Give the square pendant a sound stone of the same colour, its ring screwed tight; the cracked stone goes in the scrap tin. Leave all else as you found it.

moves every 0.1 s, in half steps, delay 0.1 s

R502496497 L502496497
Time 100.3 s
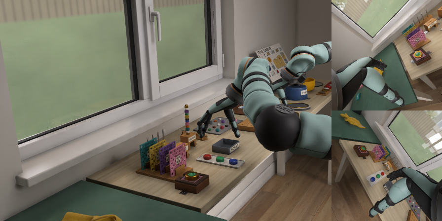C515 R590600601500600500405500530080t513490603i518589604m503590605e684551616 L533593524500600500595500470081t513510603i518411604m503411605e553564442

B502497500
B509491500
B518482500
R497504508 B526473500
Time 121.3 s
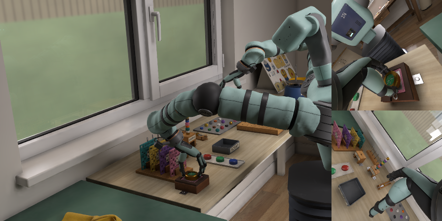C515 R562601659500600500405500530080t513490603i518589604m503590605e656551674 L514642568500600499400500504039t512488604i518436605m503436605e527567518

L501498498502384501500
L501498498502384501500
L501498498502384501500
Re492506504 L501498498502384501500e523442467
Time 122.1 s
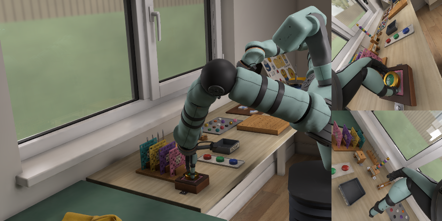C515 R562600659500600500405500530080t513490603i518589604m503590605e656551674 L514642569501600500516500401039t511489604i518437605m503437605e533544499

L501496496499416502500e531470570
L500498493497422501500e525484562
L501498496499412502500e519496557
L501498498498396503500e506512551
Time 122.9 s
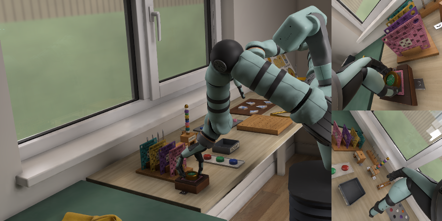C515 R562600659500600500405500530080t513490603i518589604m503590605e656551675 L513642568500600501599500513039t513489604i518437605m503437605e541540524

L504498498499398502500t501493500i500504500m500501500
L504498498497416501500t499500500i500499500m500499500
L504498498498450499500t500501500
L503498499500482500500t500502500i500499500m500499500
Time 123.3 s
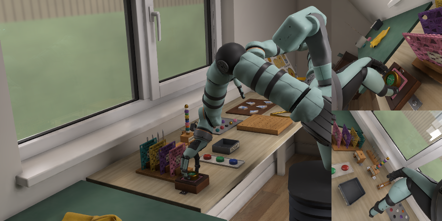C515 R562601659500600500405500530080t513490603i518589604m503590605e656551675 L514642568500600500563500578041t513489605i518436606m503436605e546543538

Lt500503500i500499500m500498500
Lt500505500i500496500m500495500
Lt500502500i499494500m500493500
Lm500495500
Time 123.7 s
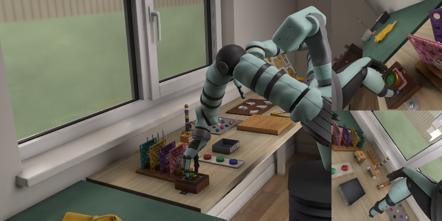C515 R562601659500600500405500530080t513490603i518589604m503590605e656551674 L514642568500600500556500583047t513493605i518433606m503433605e546544540

L501498496500510500500t500501500i500496500m500496500
L501496496500536500500t500506500i500493500m500493500
L499494497500564500500
L501494498500588500500t500504500
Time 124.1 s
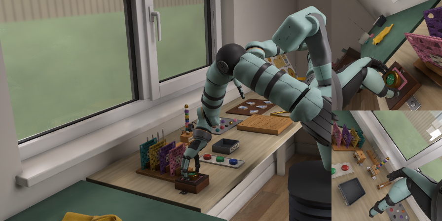C515 R562601659500600500405500530080t513490603i518589604m503590605e656551674 L514642568500600500566500575057t513495605i518426606m503426605e546543538

L502494497500602500500e465490427
L504496498500608500500e435520384
L501498498501608498500
L497498498503608499500
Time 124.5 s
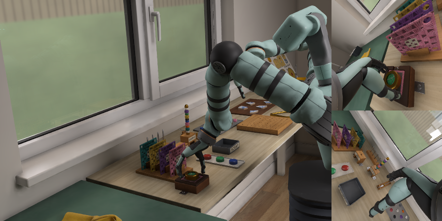C515 R562600659500600499405500530080t513490603i518589604m503590605e656551675 L514641568500600499599500511065t513499605i518422606m503422605e538541521

L498496499502608501500
L501496498502608501500
L501496498500608500500e497508442
L501498498501608498500
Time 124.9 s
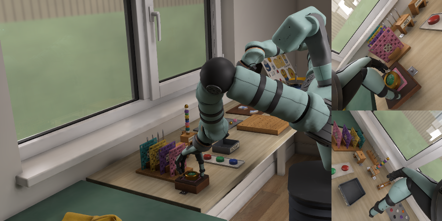C515 R562600659500600500405500530080t513490603i518589604m503590605e656551674 L514641568500600499575499434065t513499605i518422606m503422605e531547498

L500498500503608499500
L496494502504608501500e518472576
L498492499502608501500e496512551
L503500492498608499500e477544523
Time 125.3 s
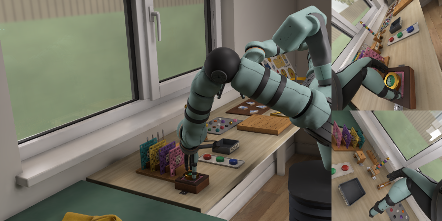C515 R562601659500600500405500530080t513490603i518589604m503590605e656551674 L514641569499600501503501400065t513499605i518422606m503422605e535541504

L502500494498608499500e466566510
Re495504504 L502498494497608501500e465578512
L499498494497606501500e471580524
L499498494498606499500
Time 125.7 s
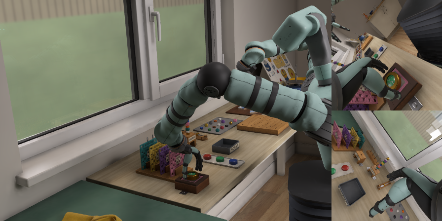C515 R562600659500600500405500530080t513490603i518589604m503590605e656551674 L514641568500600501428500431065t513499605i518422606m503422605e529553507

L502498497500606500500
L503498499500608500500
L504496498499608502500
L504496498499608502500e520518570
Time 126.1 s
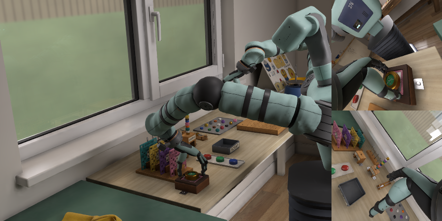C515 R562601659500600500405500530080t513490603i518589604m503590605e656551674 L514641568500600501400500506065t513499605i518422606m503422605e528563521

L504498498499608502500t500497500i500503500m500504500
L504500498500608500500t500496500i500504500m500505500
L502500497499604502500t500496500m500505500
L502500497499590502500t500496500i500504500m500505500
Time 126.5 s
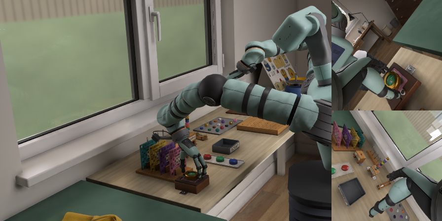C515 R562601659500600500405500530080t513490603i518589604m503590605e656551674 L514641568500600501436500577060t513497605i518424606m503425605e533563533

L501500498498568499500t500496500i500504500m500505500
L501498498500536500500t500496500i500504500m500505500
Lt500496500i500504500m500505500
L502498497t500496500i500504500m500505500
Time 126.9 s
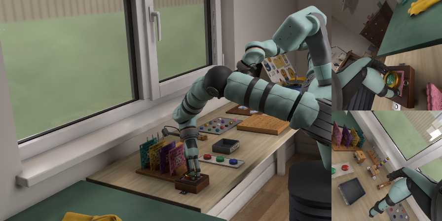C515 R562601659500600500405500530080t513490603i518589604m503590605e656551674 L514642568501600500481500598050t513493605i517429606m503431605e537558536

Lt500496500i500504500m500505500
Lt500496500i500505500m500505500
L502496497500498500500t500501500i500505500m500501500
L502498497500476500500t500499500i500501500m500501500
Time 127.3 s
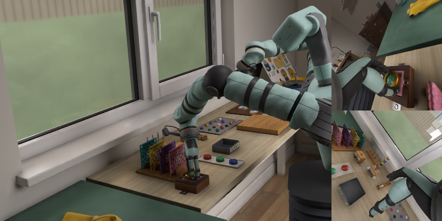C515 R562601659500600500405500530080t513490603i518589604m503590605e656551674 L514642568500600500481500598042t513490605i517434606m503436606e537558536

L502498497500446500500t500492499i500504499m500503499
L501498498500420500500t501484498i500507498m500505498
L501498498500402500500t502482497i500509498m500506498
L502498497500394500500
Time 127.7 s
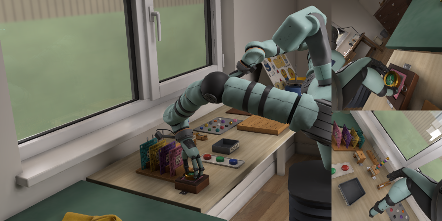C515 R562601659500600500405500530080t513490603i518589604m503590605e656551674 L514642568500600500439500579040t512488604i518435605m503437605e534562534

L502498497500392500500t502483497i499511498m501508498e473520445
L502498497500392500500
L502498497502390501500
L502498497502390501500e482488414
